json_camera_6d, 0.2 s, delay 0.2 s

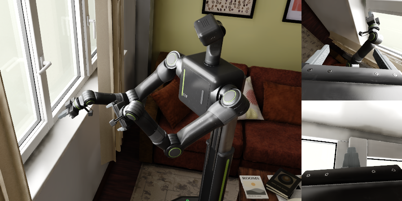R -500 88 1866, -81 50 31, 10 64 -76, 0. L -171 81 1587, -50 19 84, -44 -90 -6, 110. Camera 2224, 4 -84 -54
{"right": {"position": [-0.500, 0.088, 1.866], "rotation": [0.579, 0.588, 0.565, 0.096, 0.639, -0.763], "gripper": 0.000}, "left": {"position": [-0.171, 0.081, 1.587], "rotation": [-0.748, 0.397, -0.532, -0.436, -0.898, -0.056], "gripper": 0.110}}

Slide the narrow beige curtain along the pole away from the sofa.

{"right": {"position": [-0.417, 0.081, 1.922], "rotation": [0.585, 0.603, 0.542, 0.060, 0.635, -0.771], "gripper": 0.000}, "left": {"position": [-0.168, 0.080, 1.588], "rotation": [-0.748, 0.395, -0.533, -0.435, -0.899, -0.056], "gripper": 0.110}}
